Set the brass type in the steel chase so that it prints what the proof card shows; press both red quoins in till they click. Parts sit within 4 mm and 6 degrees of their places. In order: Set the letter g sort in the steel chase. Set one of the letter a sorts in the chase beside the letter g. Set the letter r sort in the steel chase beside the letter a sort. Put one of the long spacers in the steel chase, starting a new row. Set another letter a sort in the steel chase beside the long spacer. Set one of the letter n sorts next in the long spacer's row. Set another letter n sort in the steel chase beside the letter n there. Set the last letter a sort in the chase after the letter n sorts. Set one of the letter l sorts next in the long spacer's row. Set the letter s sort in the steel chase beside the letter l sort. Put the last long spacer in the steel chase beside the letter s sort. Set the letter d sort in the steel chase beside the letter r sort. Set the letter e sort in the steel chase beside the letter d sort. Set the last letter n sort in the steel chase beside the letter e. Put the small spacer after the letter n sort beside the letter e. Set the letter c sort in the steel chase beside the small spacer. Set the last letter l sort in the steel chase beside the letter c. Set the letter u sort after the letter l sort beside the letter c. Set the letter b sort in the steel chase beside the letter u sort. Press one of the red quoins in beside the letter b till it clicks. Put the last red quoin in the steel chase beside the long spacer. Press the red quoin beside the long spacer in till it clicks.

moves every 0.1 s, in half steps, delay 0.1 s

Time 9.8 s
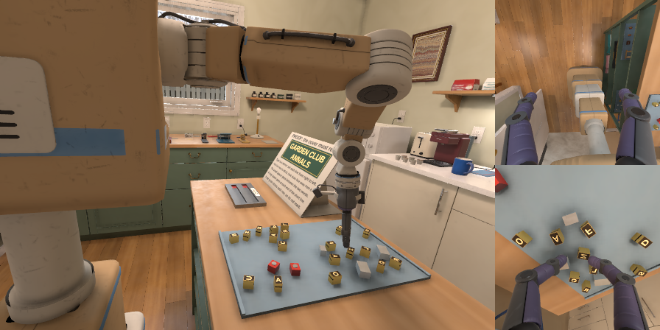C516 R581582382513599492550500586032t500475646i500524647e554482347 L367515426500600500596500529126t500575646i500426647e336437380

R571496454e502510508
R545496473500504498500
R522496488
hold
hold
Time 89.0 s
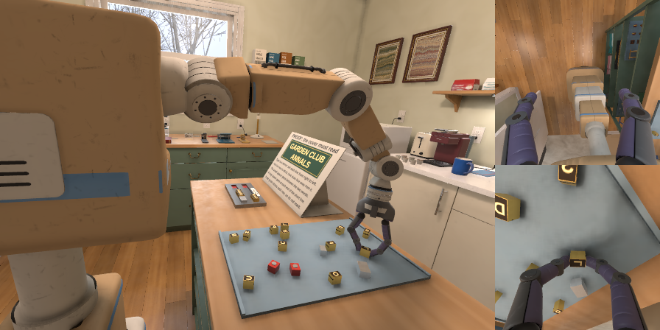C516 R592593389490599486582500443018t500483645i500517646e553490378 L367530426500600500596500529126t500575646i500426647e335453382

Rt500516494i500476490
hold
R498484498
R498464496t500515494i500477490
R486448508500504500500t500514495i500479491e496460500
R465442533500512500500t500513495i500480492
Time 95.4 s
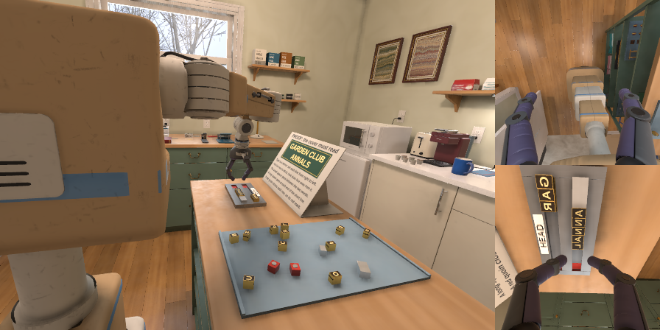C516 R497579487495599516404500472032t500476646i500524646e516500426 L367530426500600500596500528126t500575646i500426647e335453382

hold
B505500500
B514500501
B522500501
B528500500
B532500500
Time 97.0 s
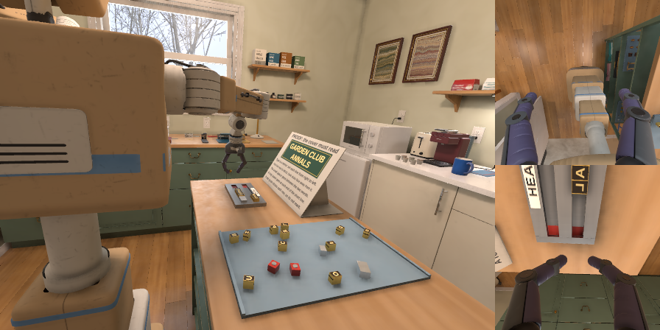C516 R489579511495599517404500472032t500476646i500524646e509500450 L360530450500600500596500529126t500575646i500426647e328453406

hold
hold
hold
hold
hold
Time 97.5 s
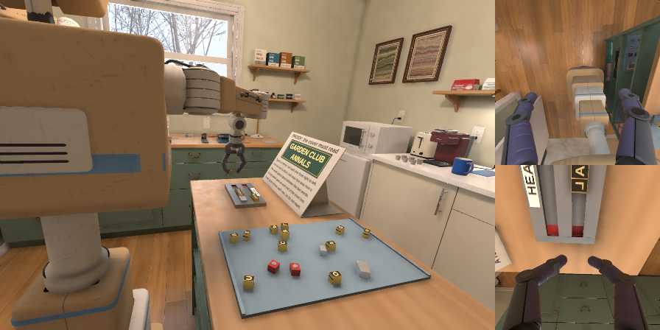C516 R489579511495599516404500472032t500476646i500524646e509500450 L360530450500600500596500529126t500575646i500426647e328453406

R510496478500498500500t500499500
R523496455500496500500e545492475
R540496429498494500500e567486457
R552496407496490500500e577488442
R560496395496486498500e580492426
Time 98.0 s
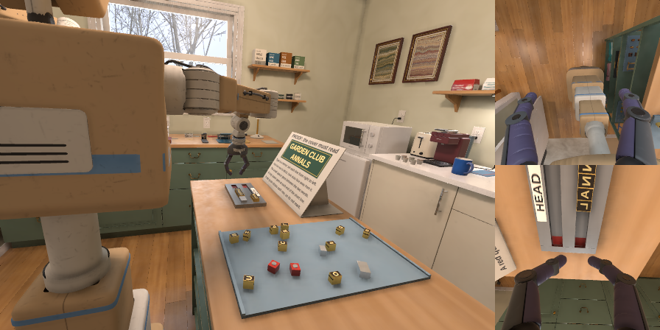C516 R496579501495599516405500469033t500475646i500524646e523498440 L360530450500600500596500529126t500575646i500426647e328453406

R564498393496484498500e574490422
R564498395494484500500
R566496397494486500500
R572494400494486498500
R576496402494484498500
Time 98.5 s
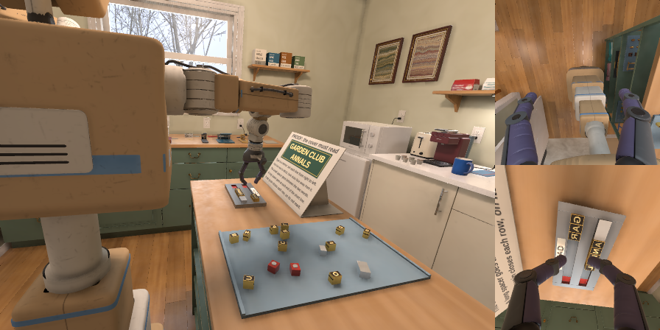C516 R514579473495599512410501456033t500475646i500524646e542495416 L360530450500600500596500529126t500575646i500426647e328453406

R582496404494484498500
R584494408494484498500
R586492412496484498500
R592492418496486498500e508470428
R594492424496486496500e501466448
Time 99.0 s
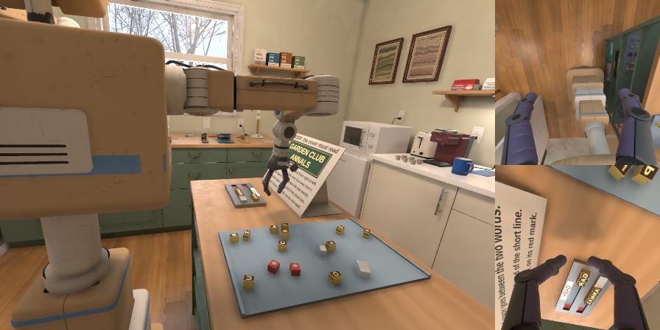C516 R537578448495600507418500443033t500475646i500524646e548490391 L360530450500600500596500529126t500575646i500426647e328454406

R598492428496484496500e499472456
R603490432496484496500e499484464
R605490436496486496500e498484482
R607490442498486496500e498486498
R609490446498484494500
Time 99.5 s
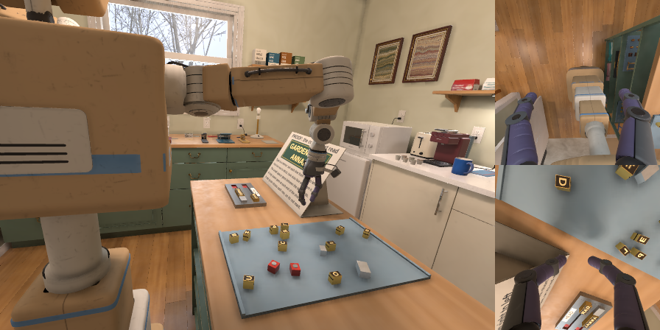C516 R566577430496600503427499432033t500475646i500524646e547484383 L360530450500600500596500529126t500575646i500426647e328454406

R609490448496484494500
R609490452496486496500
R605490454498490496500
R595492460500492496500
R575492468
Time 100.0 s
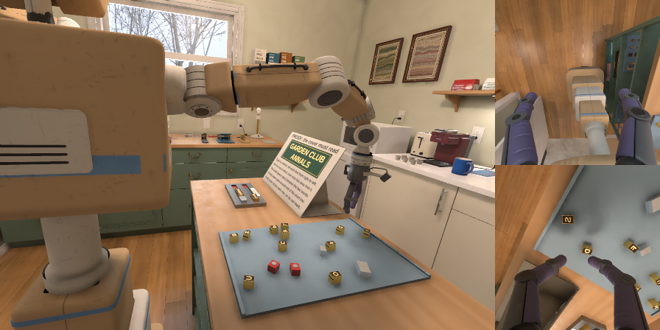C516 R596575417498600501435499424033t500475646i500524646e547488398 L360530450500600500596500529126t500575646i500426647e328454406

R548492479500498496500
R520496490
R504498496500500498500
hold
hold
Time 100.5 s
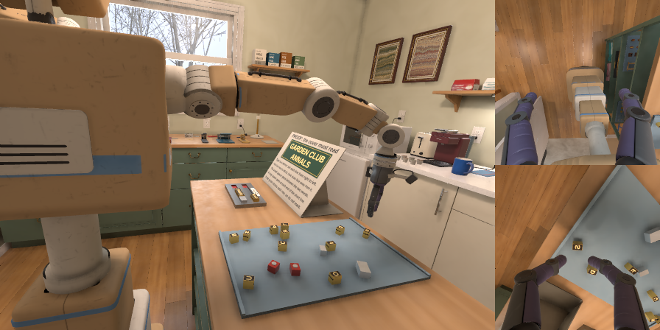C516 R605574413499600500437500423033t500475646i500524646e546494403 L360530450500600500596500529126t500575646i500426647e328454406

hold
hold
R494496498
hold
hold
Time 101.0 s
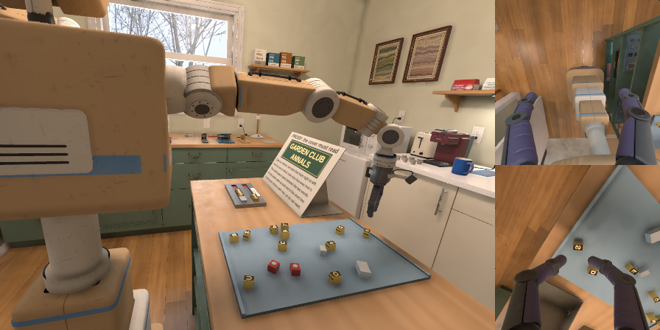C516 R605574413500600500437500423033t500475646i500524646e546494403 L360530450500600500596500529126t500575646i500426647e328454406

hold
R496502496e500494494 L498502496
R496514496e502488486 L498516496e504522504
R496528496e502500488 L498532496e504540506
R496538498e500516494 L498540498e504548506
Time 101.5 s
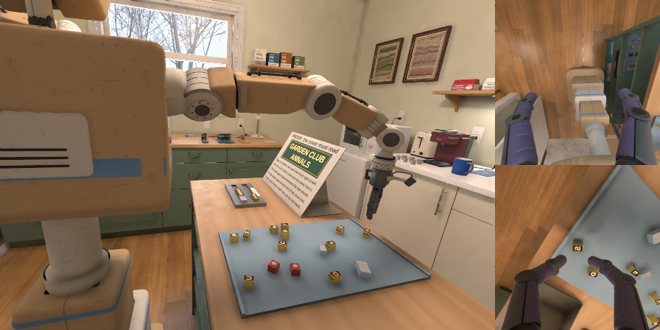C516 R605578413500600500437500423033t500475646i500524646e546492401 L360534450500600500596500529126t500575646i500426647e327458406

R496534498e498522498 L498536498e506546506
R498522498e498518500 L500526496e506534504
R498506498e498506502 Le504516504
hold
hold
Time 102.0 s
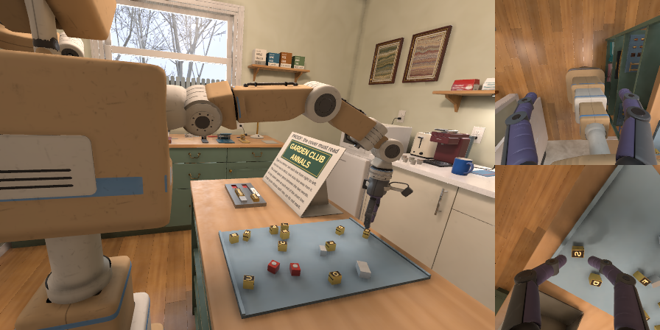C516 R605584413500600500437500423033t500475646i500524646e546494400 L360540450500600500596500529126t500575646i500426647e327465407

hold
hold
R496512500
R494526500500502500500
R496530498
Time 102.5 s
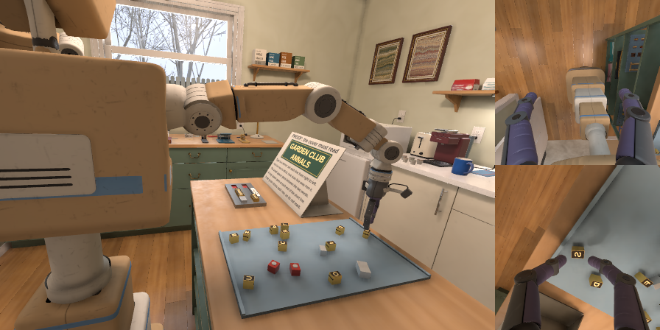C516 R605587414499600500436500423033t500475646i500524646e546497400 L360540450500600500596500529126t500575646i500426647e327465407

R498526498t500504500i500496500
R496518498
R496512498t500504500i500496500
R498504496500500498500t500504500i500496500
Rt500504500i500496500
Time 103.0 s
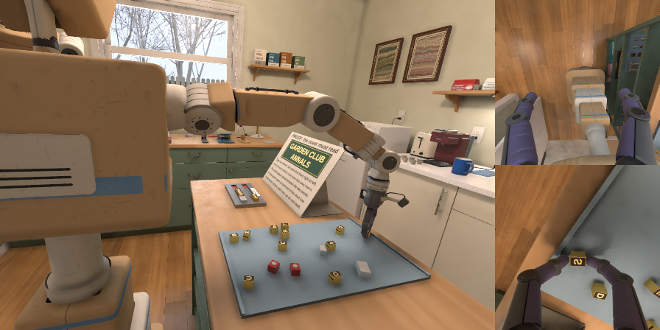C516 R605593414500600500436500423023t500480646i500520646e547501401 L360540450500600500596500529126t500575646i500426647e327465407

Rt500507498i500489497
Rt500516493i500476489
Rt500521490i500469484
Rt500518492i500473487
Rt500518492i500473487
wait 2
R496494498
hold
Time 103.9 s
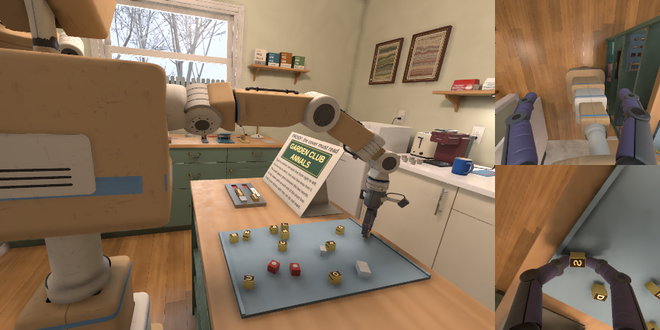C516 R605593414500600500436500423018t500483645i500517646e547501400 L360540450500600500596500529126t500575646i500426647e327465407

hold
hold
R498474496
R492452496
R464442503500502500500
R432442513500504502500
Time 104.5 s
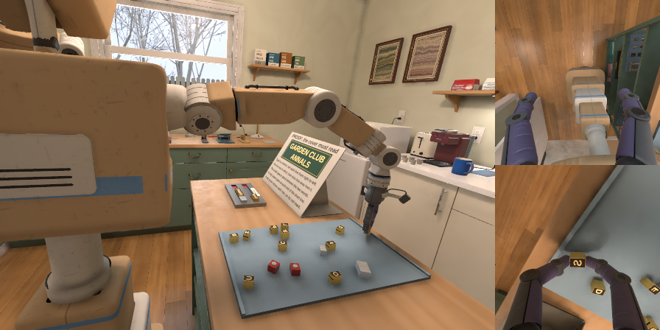C516 R604587414500600500436500423018t500483645i500517646e546490399 L360540450500600500596500529126t500575646i500426647e327465407

R406460522500508502500
R391482530500512502500
R387494542500516502500
R391498552500518502500
R397498558500518502500
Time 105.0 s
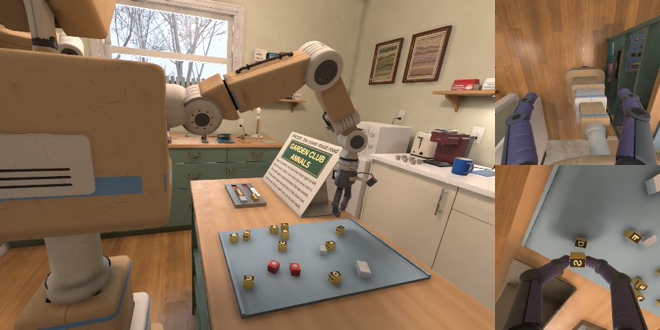C516 R577580423501600500428500431018t500483645i500517646e541473394 L360540450500600500596500529126t500575646i500426647e327465407

R401496564500518502500
R399496570502518502500
R404498572500516502500
R406498574500516502500
R410498574500518502500
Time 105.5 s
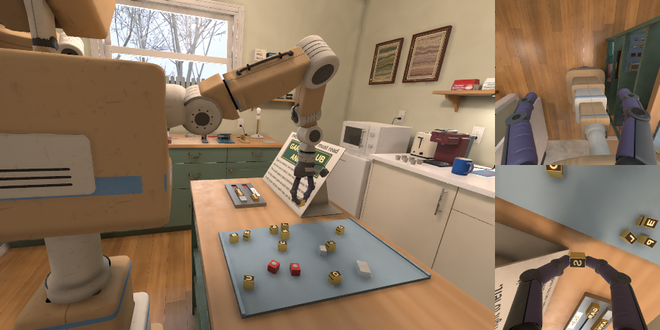C516 R550580442501600500418500443018t500483645i500517646e541475401 L360540450500600500596500529126t500575646i500426647e327465407

R414496574502518502500
R416496572502516502500
R427496562500514502500e499566556
R439496553500512500500e487536556
R447494547502510500500e469488559
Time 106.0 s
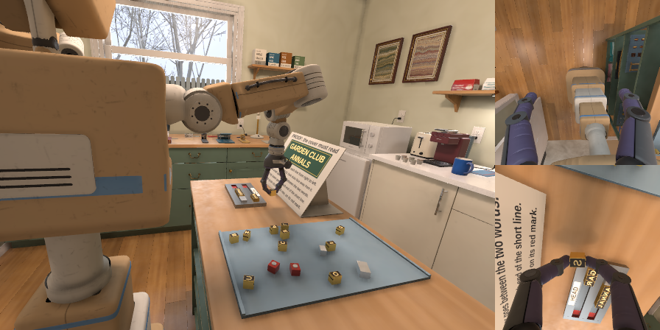C516 R528580461500600499410499457018t500483645i500517646e540488415 L360540450500600500596500529126t500575646i500426647e327465407

R437494555502512500500e450456571
R419494568502514502500
R408496580502514502500
R408496582502512502500
R412504574502510504500t500518493i500474488
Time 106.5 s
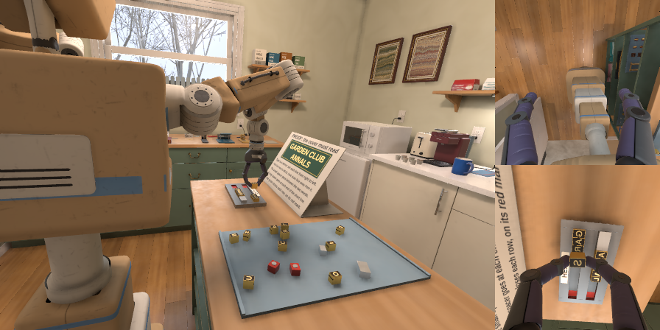C516 R509581479501600499405501469018t500483645i500517646e521480437 L360540450500600500596500529126t500575646i500426647e327465407

R421520566
R443532547504500502500
R472536521
R492526504t500516493i500475489
Ri500476490
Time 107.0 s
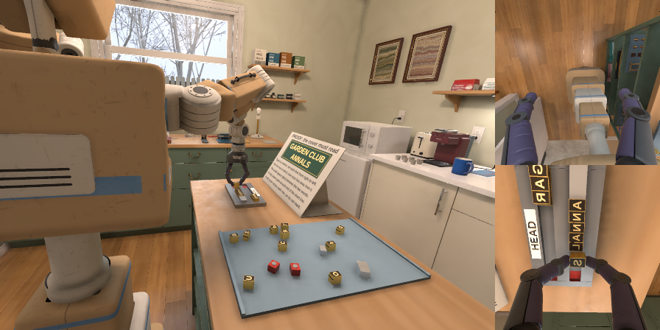C516 R495589491500600499404500472018t500483645i500517646e509485448 L360540450500600500596500529126t500575646i500426647e327465407

R498496498t500515494i500477490
hold
R498496498t500514494i500478490
R500496502i500478491
R502496504i500479491
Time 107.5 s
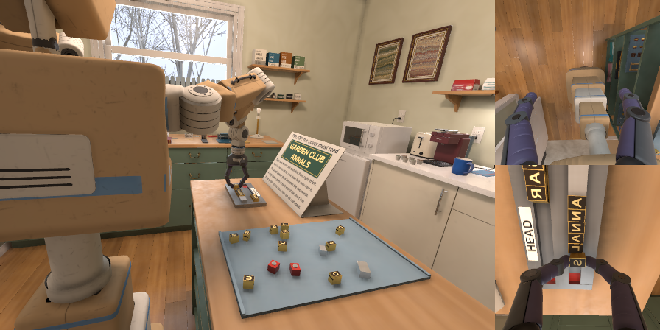C516 R494590492499600500404499472018t500483645i500517646e509485448 L360540450500600500596500529126t500575646i500426647e327465407

R502496504498500498500
R500500498
R500502494
R500504494
R500504494
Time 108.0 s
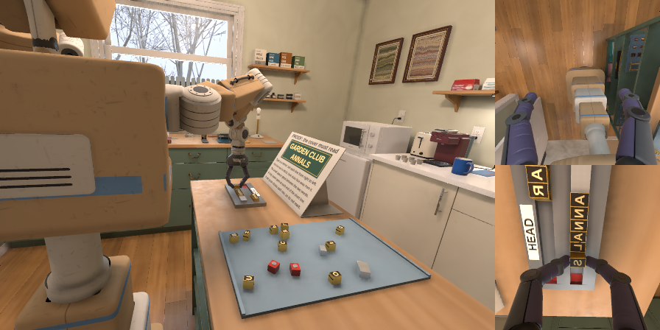C516 R495591492500600499404500472018t500483645i500517646e508486449 L360540450500600500596500529126t500575646i500426647e327465407

R500504494 L498498496
R500502494
R500500494
R500498494
hold
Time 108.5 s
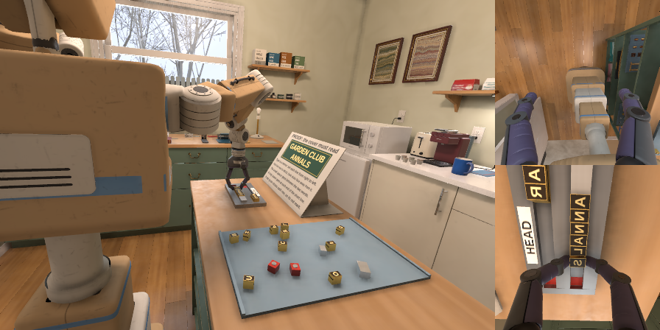C516 R495592492500600499404500472018t500483645i500517646e509487449 L360540450500600500596500529126t500575646i500426647e327465407

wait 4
R500498496
hold
hold
Rt500507497i500489496
R500500496t500500499i500499500
Rt500498500i500502500
R500498496t500496500i500504500
hold
hold
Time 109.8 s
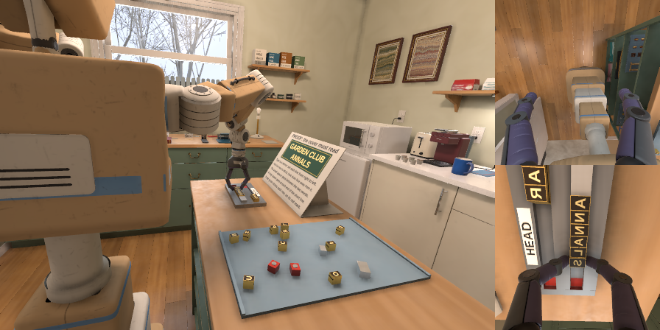C516 R496592491500600500404500472023t500480645i500520646e509487449 L360540450500600500596500529126t500575646i500426647e327465407

Ri500502501
Ri500502501
R498496498i500503501
R498490498t500499501e494496504 L498490496e504496502
R498478498e494482504 L498480496e504486502
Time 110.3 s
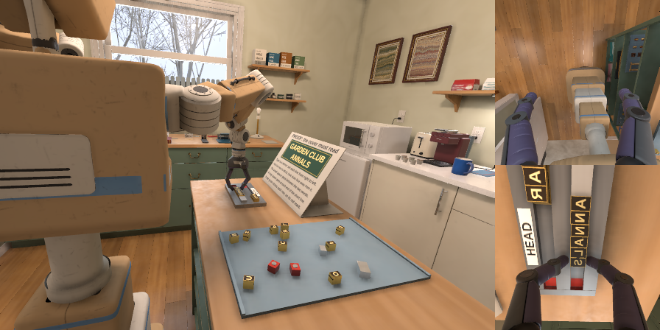C516 R496592491500600499404500472028t500478645i500522646e509486449 L360539450500600500596500529126t500575646i500426647e327464407

R498466496e492468504 L498468496e506472504
R500454496t500499500e490456504 L498456496e506462502
R500444498e490450502 L500446496e508456500
R498446498e492452502 L500448494e510458500
R500452496e492456502 L498452496e508460502
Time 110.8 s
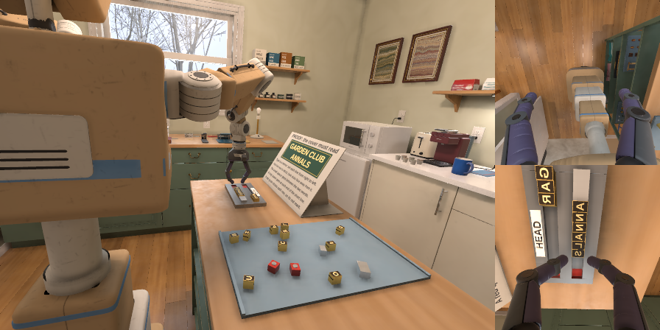C516 R496581492500600500404500472030t500477646i500523646e508474448 L360529450500600500596500529126t500575646i500426647e328454406

R500454496e494458502 L498454496e508460502
R498452496e494458502 L498456496e506460502
R498454496e492460504 L498458496e506462502
R498456498e492462504 L498458496e506464502
R498460498e492466504 L498462496e506466504
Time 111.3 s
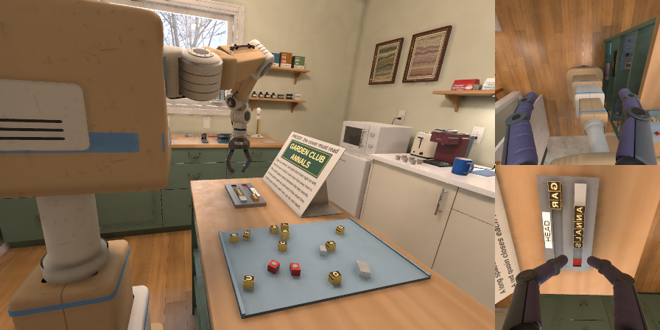C516 R496568491500600500404500472030t500477646i500523646e507462448 L360516450500600500596500529126t500575646i500426647e328442406

R498458496e494462504 L500460496e506464502
R500454496e494460502 L498456496e506460502
R500456496e494460504 L498456494e506460502
R498456496e492462504 L498458494e506462502
R498460496e492464504 L498462496e506466504
